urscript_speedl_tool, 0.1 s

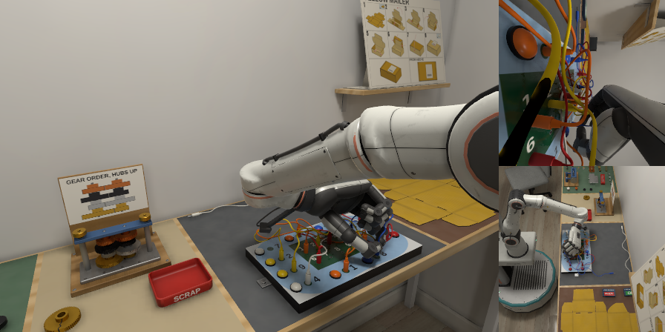R 272 366 543, 68 57 -47, 63 -12 77, 0, tips 24 54 155, 26 79 157, 9 62 105, -14 57 93, -30 56 85. Base. Camera 419, -1 31 95, 100 3 0

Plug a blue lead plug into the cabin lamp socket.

speedl(in_tool([0.000, 0.000, 0.000, 0.00, 0.00, 0.00]), a=5)
rq_move(255)
set_thumb([-0.001, -0.013, -0.008])
set_index([0.000, 0.000, 0.000])
set_middle([0.000, 0.000, 0.000])
set_ring([0.000, 0.000, 0.000])
set_little([0.000, 0.000, 0.000])
set_base([0.000, 0.000, 0.00])
